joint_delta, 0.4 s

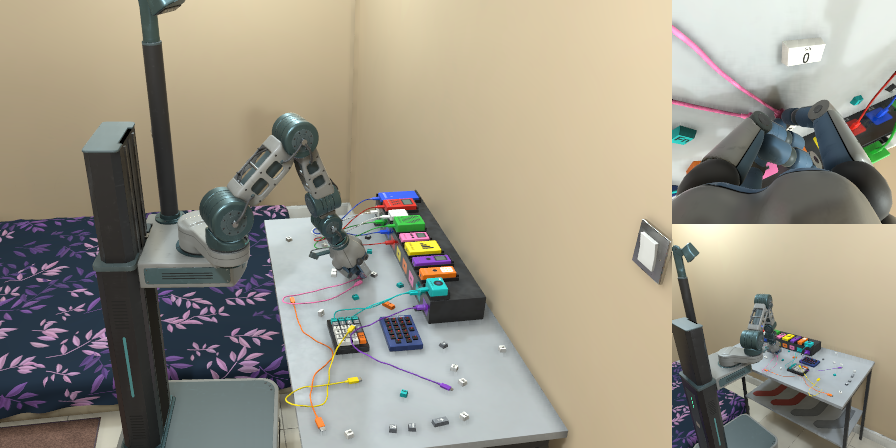R joints 60 -84 39 128 -7 -18 -14, 513 69 20, 42 32 -85, 67 52 53, 0, tips 0 21 128, 9 0 154, 0 -19 95, -9 0 154. Torso joints 581. Base. Camera 322 -1707 1115, 6 89 -46, 100 -6 2

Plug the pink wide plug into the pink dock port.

R500500496502500504501500t500506494i483500488m500495503r517500488 B500500500
